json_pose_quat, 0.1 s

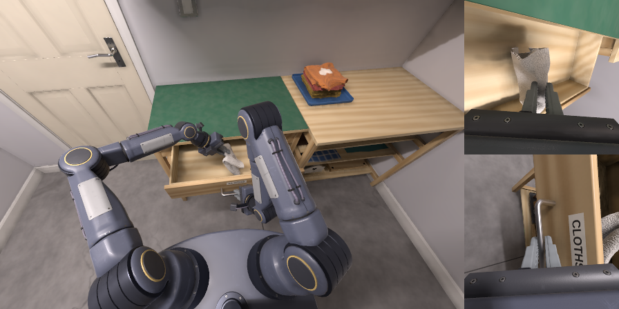R 357 -68 703, 61 36 -70, 75 1 66, 10. L 518 -37 804, 2 -67 -74, 1 -74 67, 12. Base. Head -7 54. Camera 45 -8 1451, 58 -7 -81, -12 -99 0
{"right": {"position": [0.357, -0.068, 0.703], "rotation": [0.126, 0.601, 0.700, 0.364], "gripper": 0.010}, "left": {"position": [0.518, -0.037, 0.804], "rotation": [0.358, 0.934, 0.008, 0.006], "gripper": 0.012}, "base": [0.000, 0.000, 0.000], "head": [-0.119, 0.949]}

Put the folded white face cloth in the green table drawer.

{"right": {"position": [0.360, -0.068, 0.704], "rotation": [0.131, 0.599, 0.699, 0.367], "gripper": 0.000}, "left": {"position": [0.518, -0.021, 0.799], "rotation": [0.350, 0.937, 0.010, 0.004], "gripper": 0.007}}
